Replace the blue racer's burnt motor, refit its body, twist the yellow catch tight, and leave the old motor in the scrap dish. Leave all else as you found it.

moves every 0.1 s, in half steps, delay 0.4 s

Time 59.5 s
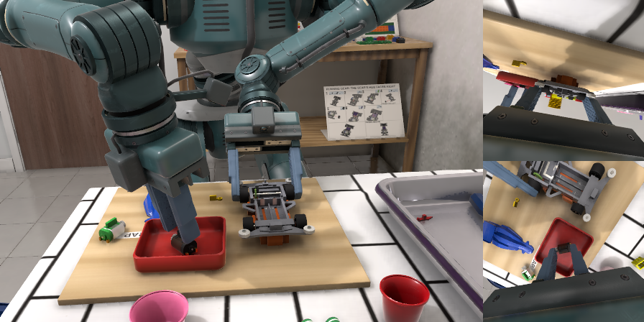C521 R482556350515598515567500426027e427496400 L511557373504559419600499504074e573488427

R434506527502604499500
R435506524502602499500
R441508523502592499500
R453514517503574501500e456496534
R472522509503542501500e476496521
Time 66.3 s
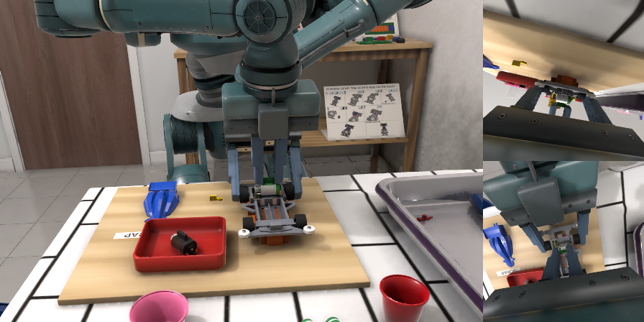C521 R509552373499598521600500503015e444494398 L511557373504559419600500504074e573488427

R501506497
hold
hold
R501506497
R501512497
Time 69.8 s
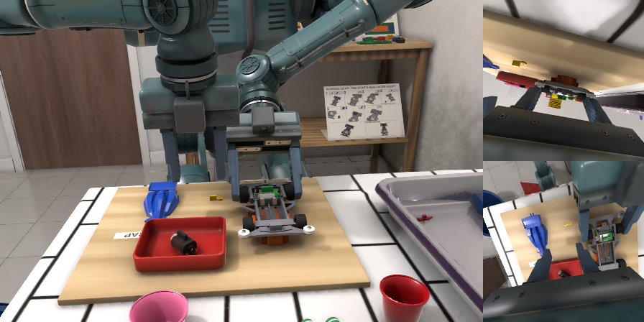C521 R486549371499598518600500504048e420492402 L511557373504559419600500504074e573488427

R499530534
R499528510
R500518500
hold
hold
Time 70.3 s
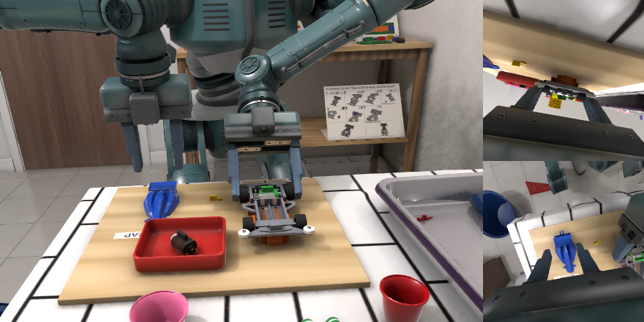C521 R470552387499599514600500505048e403493410 L511557373503559419600499504074e573489427

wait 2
R501510497500502500500
R502518499
R502522499
R502520499
R501518497
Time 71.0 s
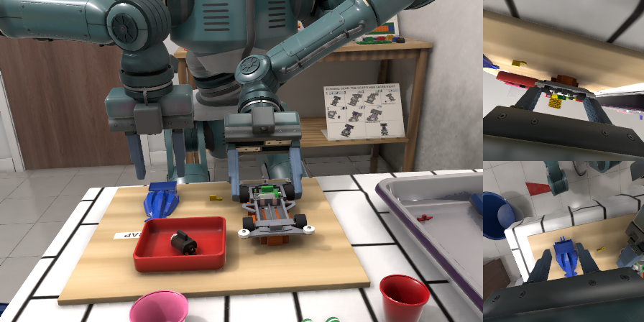C521 R470555388499599514600500504048e402494411 L511557373503559419600499504074e573489427

R501516497
R501510497
hold
hold
R499504498500500500494
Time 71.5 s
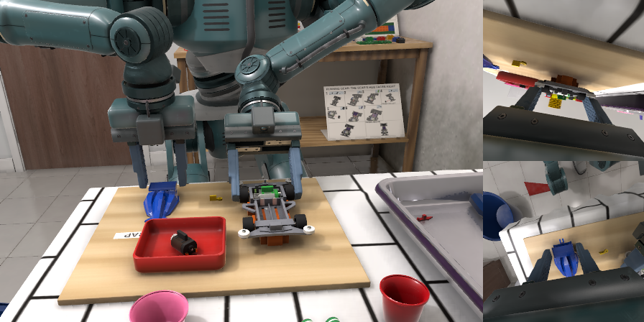C521 R470559388499599514600500504048e403496410 L511557373503559419600499504074e573489427

hold
hold
R501502497502500499494
hold
hold
R501502497500500500494
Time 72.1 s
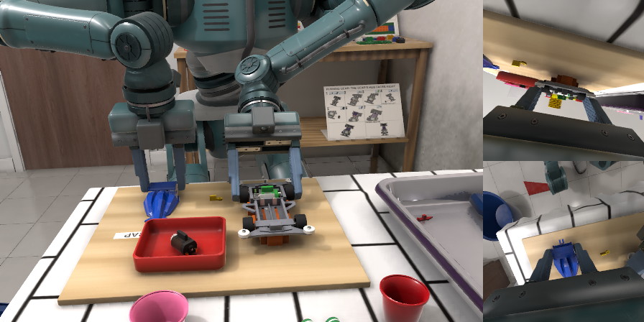C521 R470561388499599514600500504043e403496410 L511557373503559419600499504074e573489427

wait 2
R499486498
R501468497
R501442494
R501428487501500502500e503466498 Le500510500
R502438456e515470490
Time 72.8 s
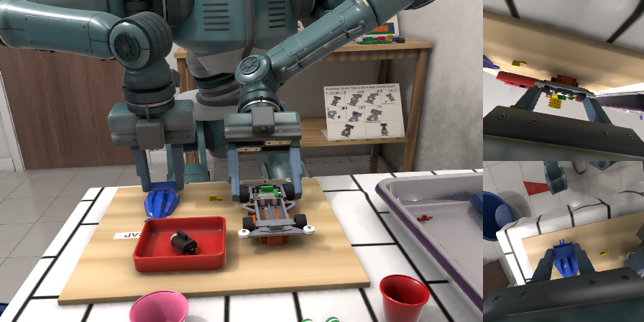C521 R470561388500599514600500504039e402496411 L511557373503559419600499504074e573489427

R511462426e534482480
R539486421e563488465
R569500437
R595502466 L502534503
R607504491 L502532503
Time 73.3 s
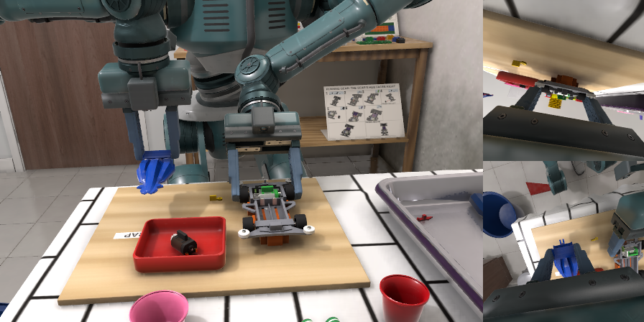C521 R470545382499599514600500503039e403491410 L511557373503559419600499504074e573488427

R614504501
R609506502
R590512502
R565518500
R535526498
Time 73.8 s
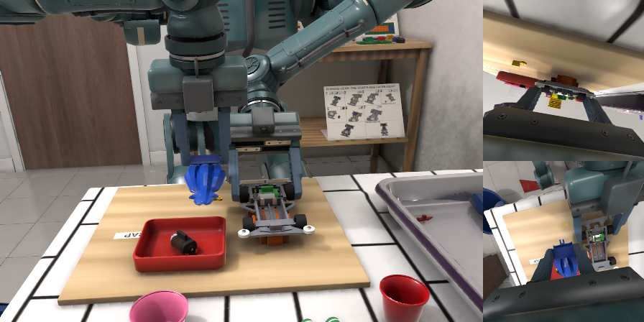C521 R491544373499599514600501503039e423489401 L511557373503559419600499504074e573488427

R513530498
R502524499
hold
hold
hold
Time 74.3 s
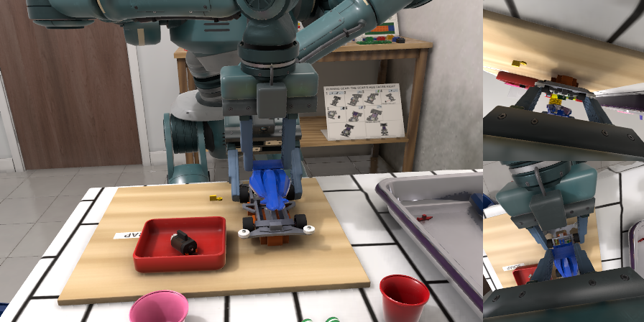C521 R509548373499599514600501504039e442491398 L511557373503559419600499504074e573488427

hold
R499506506499500498500
R499510513497498499500
R499512510
R501510502
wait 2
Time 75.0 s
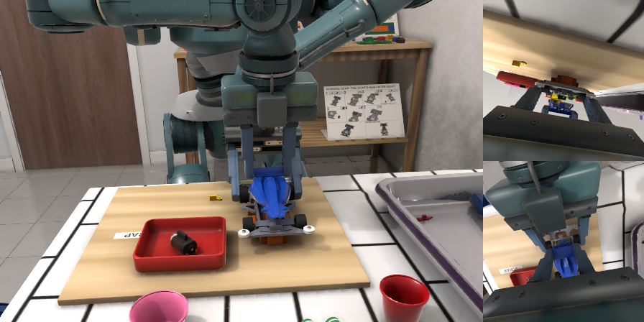C521 R509550373499599514600500503039e441492398 L511557373503559419600499504074e573488427

hold
R501504497
R499506498
R499506498
hold
R499508498
R496506498
hold
R496506498500500500500
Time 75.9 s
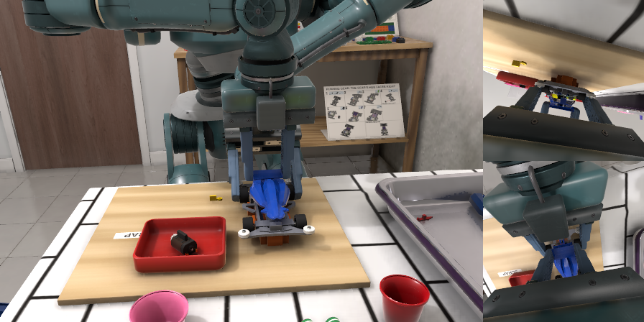C521 R509552375499599512600500504039e440493398 L511557373503559419600499504074e573488427

hold
R499504498
R501504497
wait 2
R501504497502500499490
R501504497502500499510
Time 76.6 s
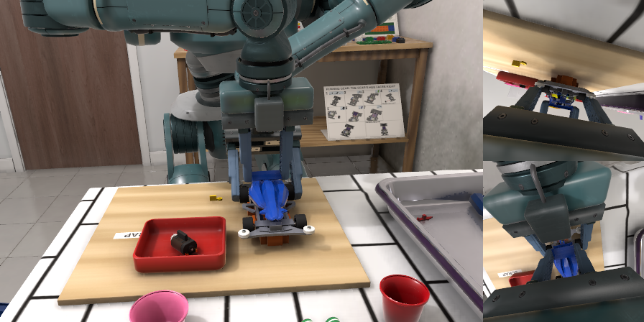C521 R508552375500599512600500504039e439493398 L511557373503559419600499504074e573488427

R501504497500500500508
hold
hold
R501500497
R499492498
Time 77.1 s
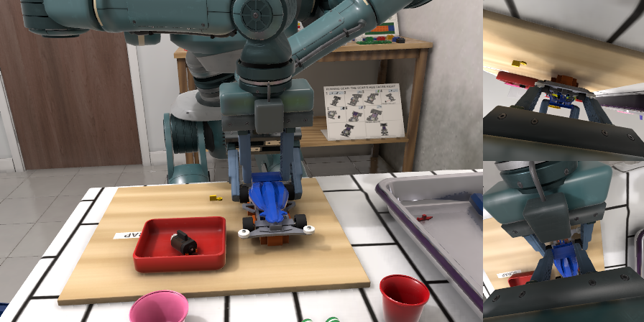C521 R508553375500599513600499504045e440494398 L511557373503559419600499504074e573488427

R501482497
R500482493
R502484484497500499500
R502492470487502499500
R502496460477502498460
R501504458481502501460
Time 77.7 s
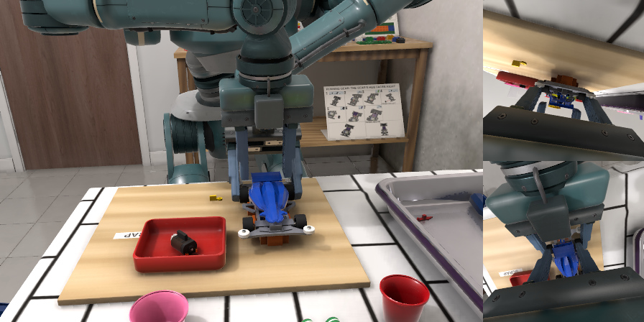C521 R508551375500599512600500504047e439493398 L511557373503559419600499504074e573488427

R502508463493500500460
R502512474500500500467
R502512484
R500512493
R499510496
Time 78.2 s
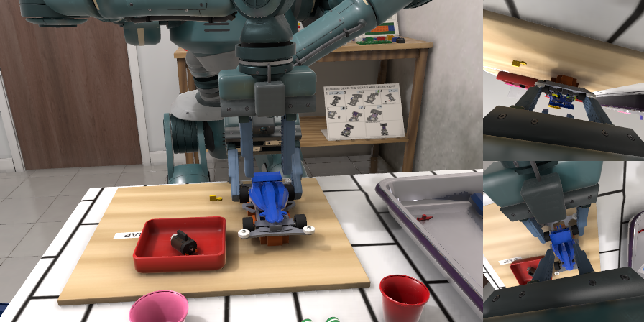C521 R508548368500600500600500503032e440490398 L511557373503559419600499504074e573488427

hold
hold
hold
R501506497
R501512497
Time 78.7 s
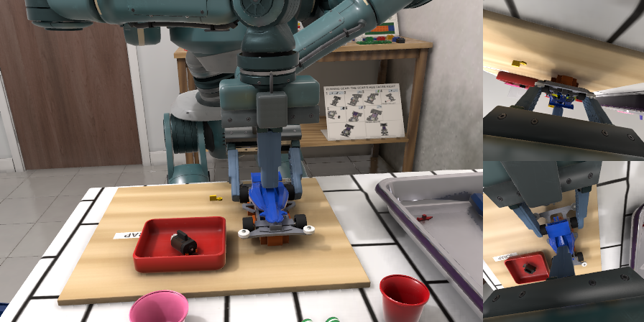C521 R509550365500600500600500503000e441492398 L511557373503559419600499504074e573488427

R501516497
R501520497
R501524497
R498530497
R499534498
R499540498 L502534503
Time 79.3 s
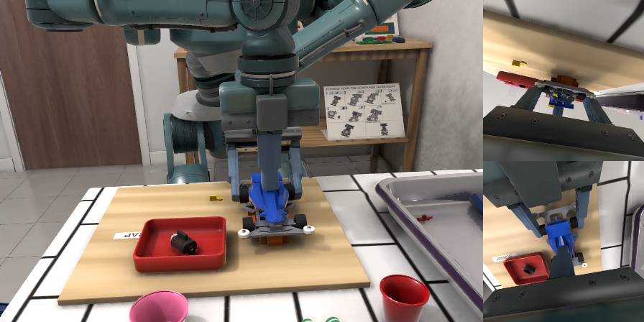C521 R509551365500600500600500503000e441492398 L511557373503559419600499504074e573488427

hold
R499542498
hold
hold
L502524503510500501490
L501516502510500501518
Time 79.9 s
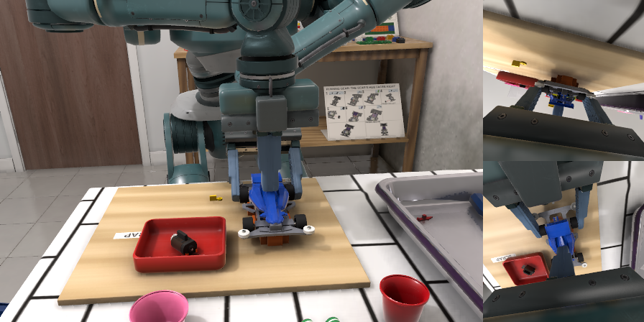C521 R509551365501600500600499503000e441492398 L511557373503558419600499504074e573488427

L501512502
R498538497 L502506499
R499528498
R499512498
R496496501498508501500 L501502497
R487482506498520501516 L500498500
R475480517497544499500 L499490510
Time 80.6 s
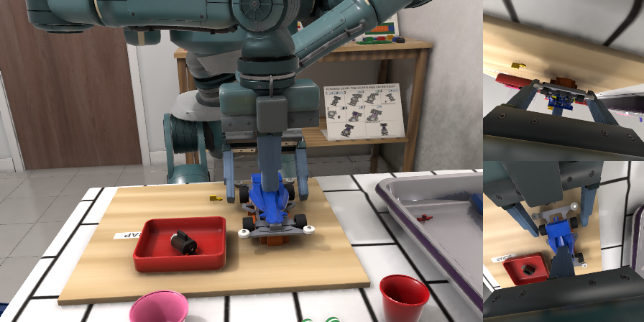C521 R509551365501600501600499503000e441492398 L511558373503561421600500504090e573488427

R464490529498568501500 L499482520503500501500
R457502533500582500500 L500474529506500501500
R456504534500586500500 L501472538507500500500
R454504535500588500500 L505480554506500501500
R457502536501588502500 L512490569
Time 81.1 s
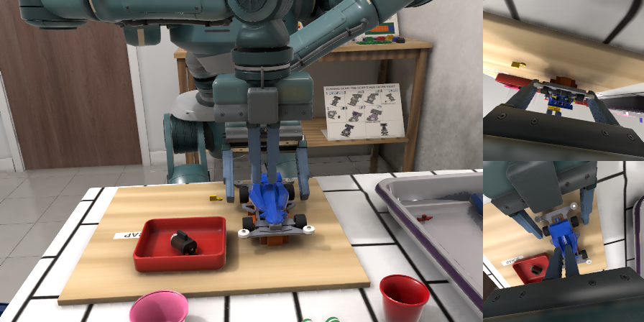C521 R506549366500600500599500488012e438491398 L511557374503562421600500504092e573487428

R458504535501586502500 L517498583
R459510532500584500500e458498513 L521500589
R464522526500572500500e463502513 L520502588
R472534523502556499500 L519504583
R484540516503530501500 L516504564
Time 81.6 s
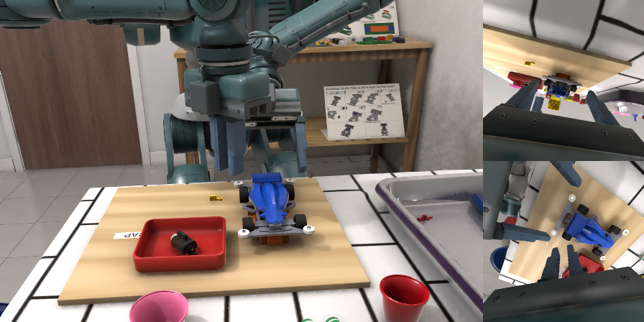C521 R495549375500600500564500423016e424490400 L512552386502565424600500504092e577482429

R492534506500510500500 L509502539
R498520501 L503502519
L502502506
hold
R500502500
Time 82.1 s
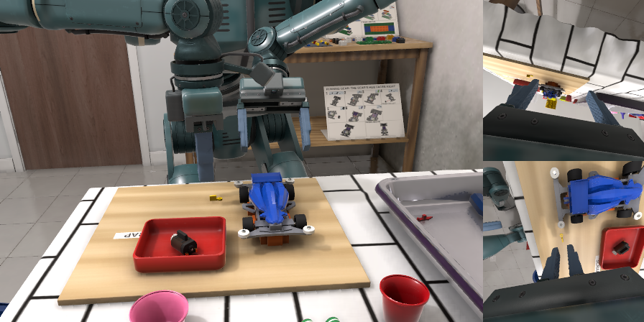C521 R487555382499600500514500401016e416492403 L517552407502565424600501504092e579482430

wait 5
R500498500
hold
R501498502
hold
R500500500
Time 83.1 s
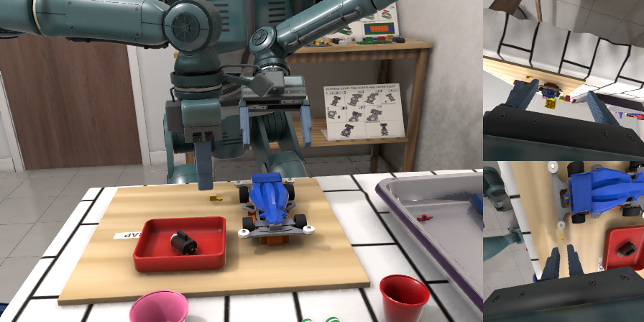C521 R487557382499600500514500401016e415493403 L517552409503565424600500504092e579483430

R500502500
R500510500
R500520500
R502524499
R502522499
R500518500
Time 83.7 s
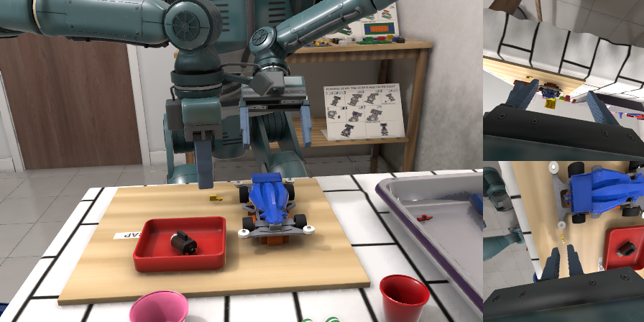C521 R487557382499600500514500401016e415493403 L517552409503565424600500504092e579483430

R499516498
R500510500
hold
hold
R500500500502500499484
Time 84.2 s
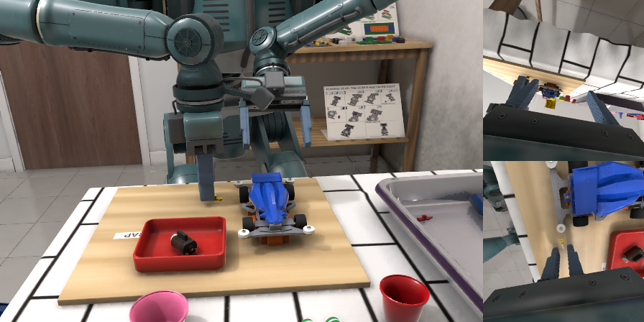C521 R487562382499600500514500401016e416495403 L517552409503565424600500504092e579483430

hold
hold
hold
hold
hold
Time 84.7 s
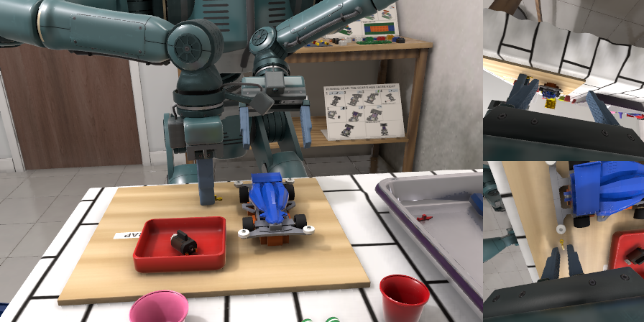C521 R487563382500600500514500401011e416496403 L517552409503565424600500504092e579483430

R500484500
R500468500
R506450501498504501500
R513446501498514501500
R534460501496542505500
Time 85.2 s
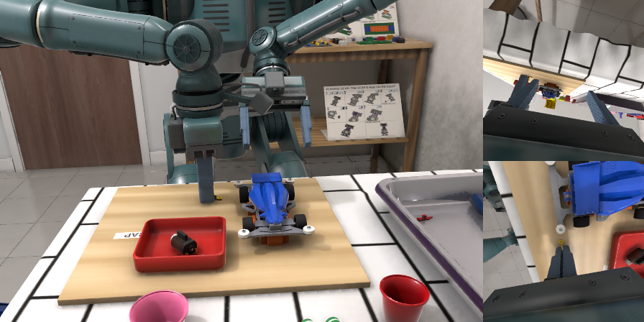C521 R487563382500600501513501401002e416496403 L517552409503565424600500504092e579483430

R554484502494570509500e565484478
R565498504495584511500e581484477
R564502506495582511500e582492482
R551502504496566508500
R535502503499546506500
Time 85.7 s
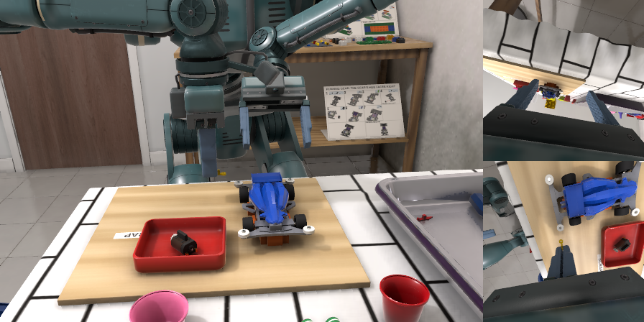C521 R490553382499600499500499400002e419491402 L517552409503565424600500504092e579483430

R517500501499524503500
hold
R500500500
hold
hold
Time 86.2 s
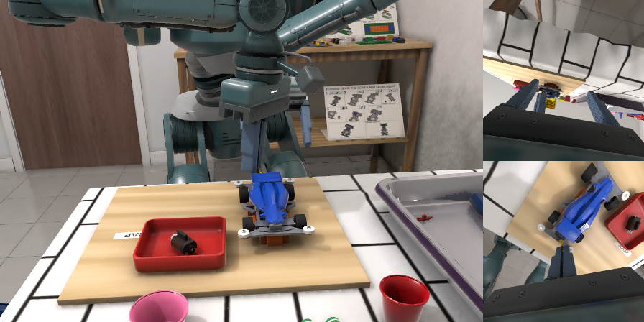C521 R504553383489599499442493419002e437490398 L517552409503565424600500504092e579483430

R501504497500502500500
R501506494
R501506494502502499500
R499502496
hold
R501500497
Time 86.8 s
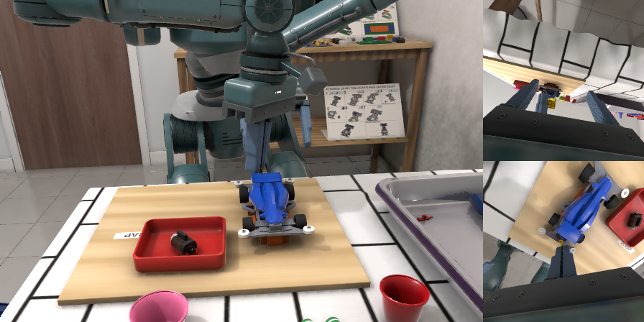C521 R505553383489599500439493421002e438490398 L517552409503565424600500504092e579483430

hold
hold
hold
R500502500498500501500
R500504500
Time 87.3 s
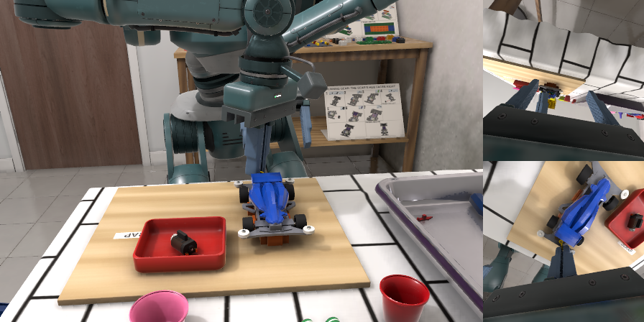C521 R505554382489599500438494422002e438490398 L517552409503565424600500504092e579483430

R497504499
R497504499
hold
R497504499
R496504501
hold
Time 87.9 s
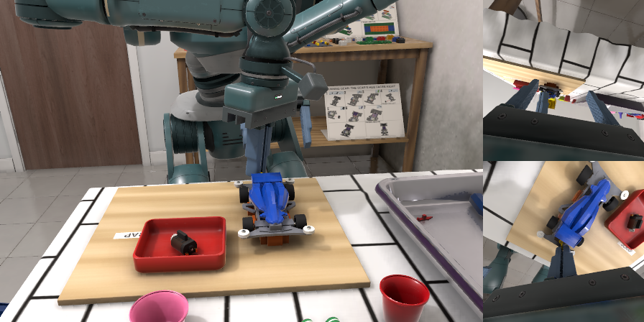C521 R505554382489599500438493421002e438490398 L517552409503565424600500504092e579483430

R494504499
hold
R494504499
hold
R497502499499502496500
R500502500501502490500
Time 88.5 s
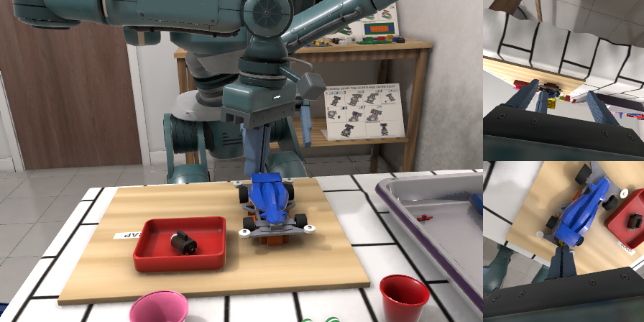C521 R504554382489599499438493421002e437491398 L517552409503565424600500504092e579483430

R500504500500500486500
R502504499500500486500
R502504499499500488500
hold
R500502500
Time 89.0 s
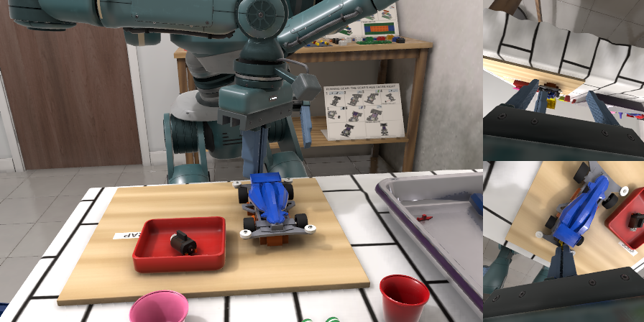C521 R504555382493600500438495422002e435491398 L517552409503565424600500504092e579483430

hold
hold
R500502500501506502500
R501502502501514502500
R504502502500532500500
R506502506500550500500
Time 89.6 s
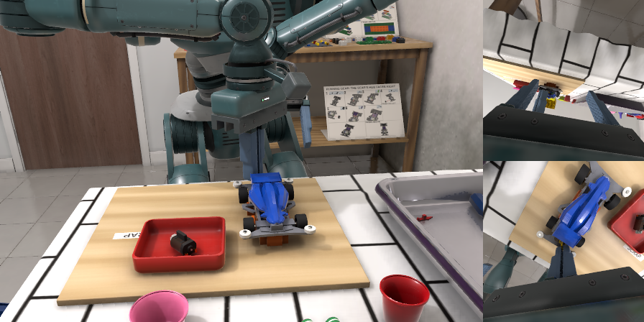C521 R504555382500600499438500422002e431493399 L517552409503565424600500504092e579483430

R509502506500566500500
R512502507500578500500
R512502504500584500500
R514502503500586500500
R514502500500586500500
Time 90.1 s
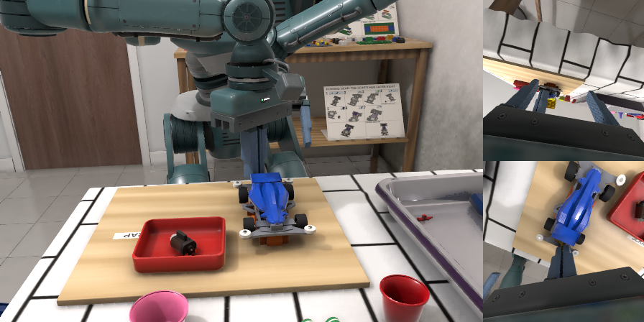C521 R505555383500600500423500437002e432493399 L517552409503565424600500504092e579483430

R515502497500584500500
R512502497500576500500
R511502495500566500500e512496499
R509502496500552500500e509496499
R507502496500544500500e509500499
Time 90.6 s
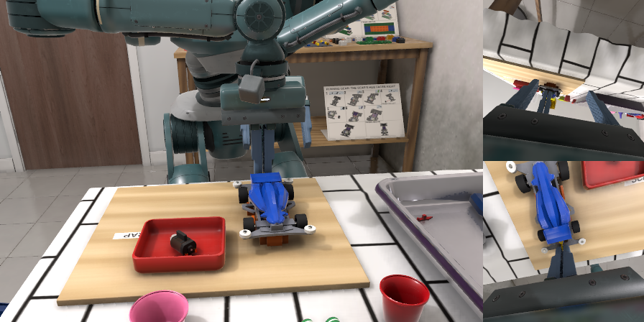C521 R508555384499600499400499497002e435493398 L517552409503565424600500504092e579483430

R505502497500536500500e504502499
R504502495500530500500
R502502496500526500500
R502502496500524500500
R502502496500522500500
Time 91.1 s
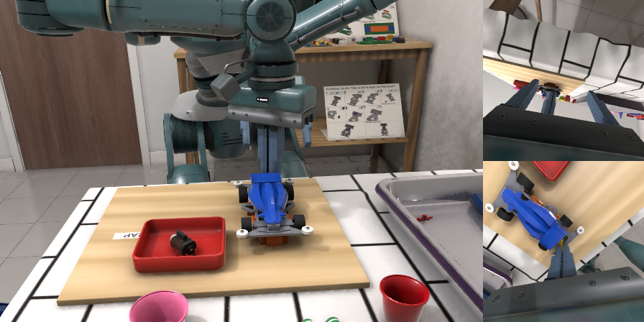C521 R511555383499600500415499553002e438493398 L517552409503565424600500504092e579483430

R502502496500522500500
R500500500500500500500
hold
R498500501500494500500
hold
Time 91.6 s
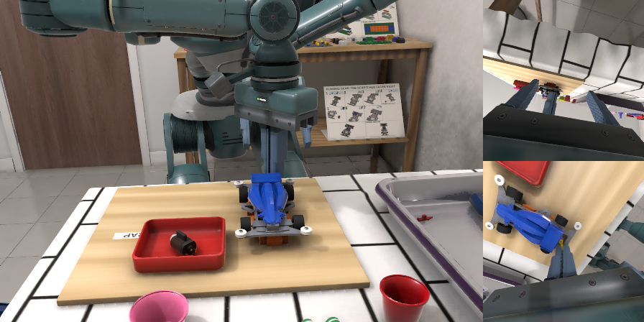C521 R512555382499600500432499573002e439493398 L517552409503565424600500504092e579483430

hold
R500500500500500500510
R500500500500502500506
hold
R502496503
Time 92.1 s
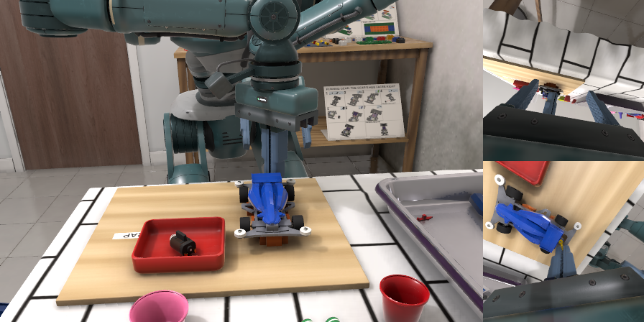C521 R512555382499600500432499574002e439493398 L517552409503565424600500504092e579483430

R508488509
R512468514
R510446515500498500534
R500428522
R491422533
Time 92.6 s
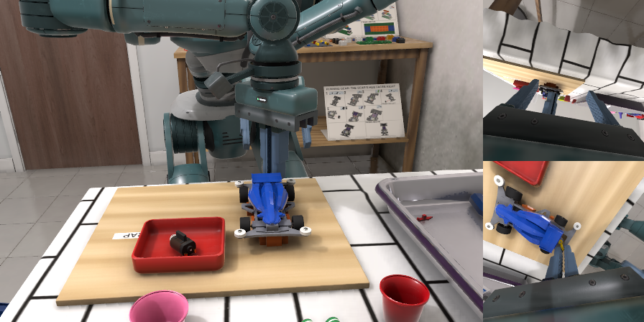C521 R512555382499600500433499574006e439493398 L517552409503565424600500504092e579483430

R488432532
R491452523
R496474512
R499490506501500502500
hold
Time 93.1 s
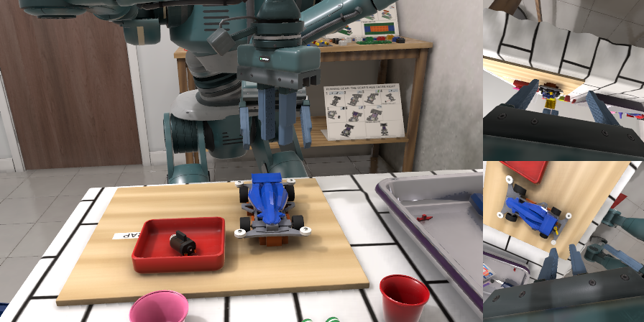C521 R513541388499600500432499574028e439486398 L517552409503565424600500504092e579483430

hold
hold
hold
hold
hold
